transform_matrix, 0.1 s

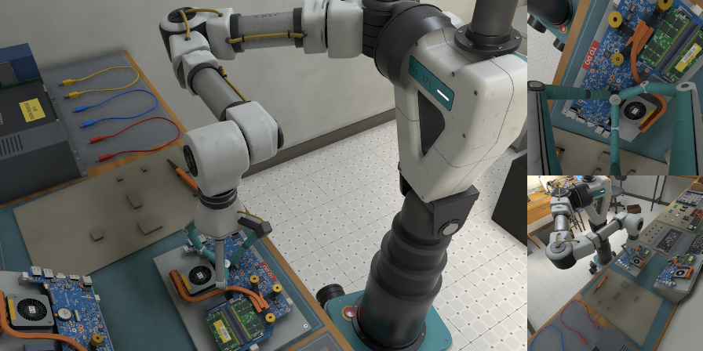R 429 10 8, 0 0 -100, 97 25 0, 16, tips 0 -14 168, 12 7 167, -13 7 167. Base. Camera 492 487 694, -20 -71 -68, -96 28 0
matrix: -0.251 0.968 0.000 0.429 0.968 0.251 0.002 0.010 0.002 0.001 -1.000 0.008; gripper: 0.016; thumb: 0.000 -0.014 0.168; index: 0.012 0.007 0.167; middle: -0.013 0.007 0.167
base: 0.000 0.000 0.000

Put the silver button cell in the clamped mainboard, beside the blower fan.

matrix: -0.252 0.968 0.001 0.428 0.968 0.252 0.002 0.009 0.002 0.001 -1.000 0.004; gripper: 0.001; thumb: 0.000 -0.011 0.166; index: 0.008 0.005 0.165; middle: -0.008 0.005 0.165
